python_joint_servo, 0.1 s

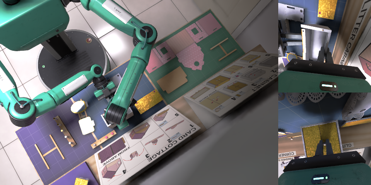R joints 93 -4 -117 100 -154 89 120, 606 122 76, 91 1 -42, -1 100 0, 10. L joints 86 24 -81 79 -96 95 -36, 682 110 125, 1 0 -100, 100 0 1, 5. Torso joints 564. Base. Camera 821 137 1288, -17 10 -98, 53 85 0
right.servo_j([1.619, -0.064, -2.036, 1.737, -2.691, 1.555, 2.090])
right.gripper.move(0.010)
left.servo_j([1.497, 0.420, -1.421, 1.372, -1.670, 1.666, -0.635])
left.gripper.move(0.005)
torso.move(0.564)
base.move(0.000, 0.000, 0.000)

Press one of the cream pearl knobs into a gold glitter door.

right.servo_j([1.618, -0.065, -2.035, 1.740, -2.690, 1.560, 2.090])
right.gripper.move(0.020)
left.servo_j([1.498, 0.415, -1.420, 1.359, -1.667, 1.671, -0.640])
left.gripper.move(0.000)
